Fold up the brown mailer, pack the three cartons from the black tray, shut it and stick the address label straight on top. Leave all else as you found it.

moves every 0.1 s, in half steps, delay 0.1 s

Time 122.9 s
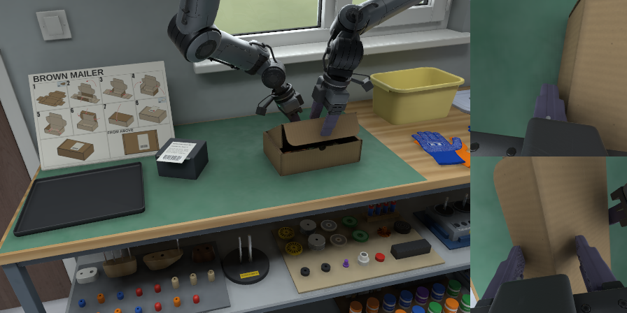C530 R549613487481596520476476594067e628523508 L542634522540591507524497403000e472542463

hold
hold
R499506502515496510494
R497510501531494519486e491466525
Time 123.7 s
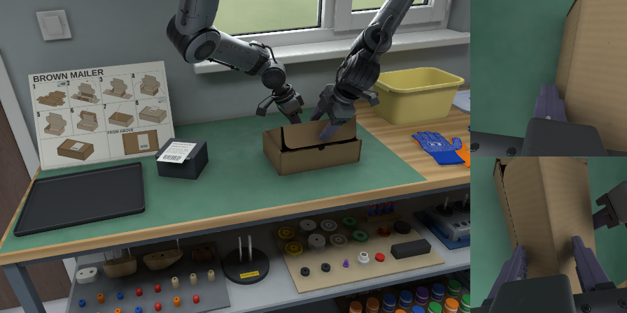C530 R548615487465583543478448582052e617513515 L542634521540591507524497403000e472542462

R499504502512498507500e551564459
R503502506512500507500e555572448
R503502508514500507500e530560452
R504502509515500506495e507540465 L501502498
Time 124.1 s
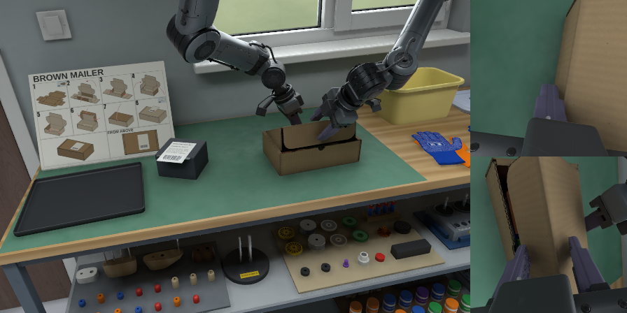C530 R549616488461577551480439577051e625524508 L542634521540591507524497403000e471542462

Re498520483
hold
hold
hold
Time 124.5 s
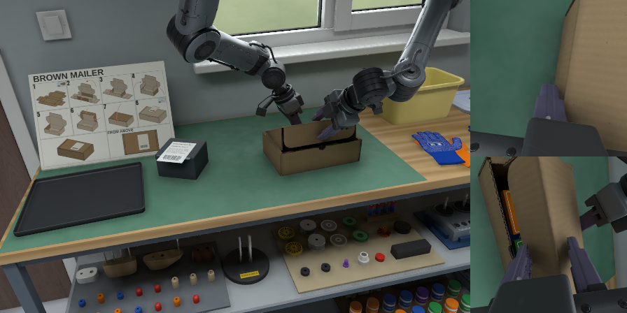C530 R549616489459573554481435573047e626529503 L542634521540591507524497403000e472542462

hold
R497504501504500502497e500510491
R498512499512500504496e498536465
R500522496518500505500e494552447
